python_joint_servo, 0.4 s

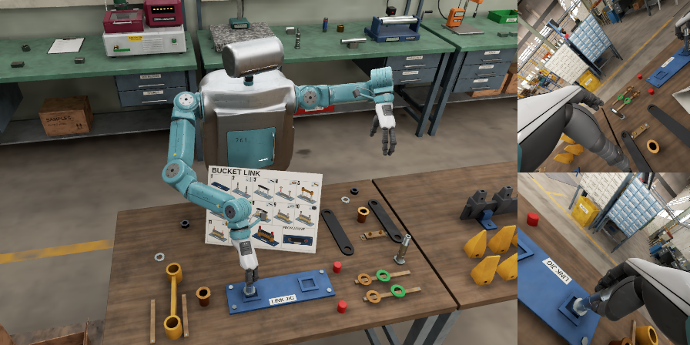R joints 72 15 -61 65 35 -69 41, 668 -110 117, -1 -1 -100, 100 5 -1, 16, tips 15 30 124, 25 60 125, 6 62 125. L joints 33 90 12 121 90 -90 31, 395 408 381, 0 0 -100, -100 0 0, 96, tips 15 12 123, 21 -106 124, 4 -106 125. Torso joints 307. Base. Camera 1394 -247 1118, -77 17 -62, 20 98 2
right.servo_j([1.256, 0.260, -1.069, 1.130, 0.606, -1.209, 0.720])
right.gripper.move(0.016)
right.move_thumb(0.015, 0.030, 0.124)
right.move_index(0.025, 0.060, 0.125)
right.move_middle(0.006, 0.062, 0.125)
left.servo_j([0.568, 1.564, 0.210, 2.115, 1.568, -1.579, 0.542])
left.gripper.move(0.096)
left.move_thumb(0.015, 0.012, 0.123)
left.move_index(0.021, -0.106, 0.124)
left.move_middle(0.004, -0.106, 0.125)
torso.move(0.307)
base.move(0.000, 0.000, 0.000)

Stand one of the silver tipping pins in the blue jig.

right.servo_j([1.256, 0.255, -1.051, 1.105, 0.629, -1.206, 0.719])
right.gripper.move(0.001)
right.move_thumb(0.017, 0.054, 0.115)
right.move_index(0.022, 0.047, 0.120)
right.move_middle(0.005, 0.049, 0.119)
left.servo_j([0.569, 1.560, 0.212, 2.115, 1.566, -1.583, 0.542])
